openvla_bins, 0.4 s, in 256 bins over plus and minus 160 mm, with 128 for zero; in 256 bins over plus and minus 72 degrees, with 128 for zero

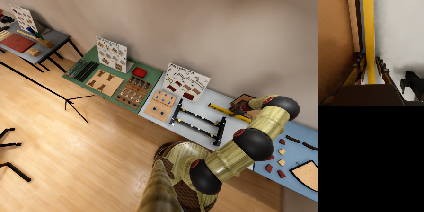R 734 77 1081, 4 32 95, -43 86 -27, 32. Base. Camera 1054, 0 -40 -92

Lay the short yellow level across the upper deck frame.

126 133 127 121 125 129 61 128 128 128
